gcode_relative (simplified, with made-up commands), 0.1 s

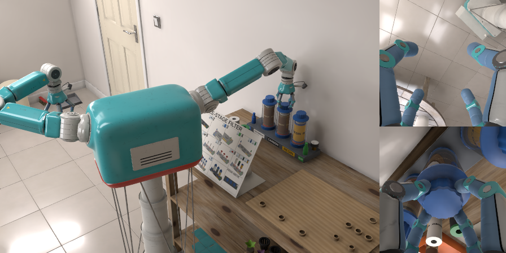R 177 -790 224, 0 0 -100, -26 97 -1, 44, tips 0 -28 123, 28 0 123, 0 28 123, -29 0 123. L 355 294 346, 0 0 -100, -9 -100 0, 80, tips 0 46 123, 47 0 123, 0 -47 123, -46 0 123. Base. Camera -1408 338 1259, 80 -30 -52, -38 -92 -5

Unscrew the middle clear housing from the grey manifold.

T1 G91 G1 X0.5 Y-0.7 Z0.4 A0.0 B-0.1 C-2.6 S48.3
T1 M100 (thumb) 0.0 -1.9 0.3
T1 M100 (index) 1.8 0.0 0.2
T1 M100 (middle) 0.0 1.7 0.1
T1 M100 (ring) -1.7 0.0 0.1
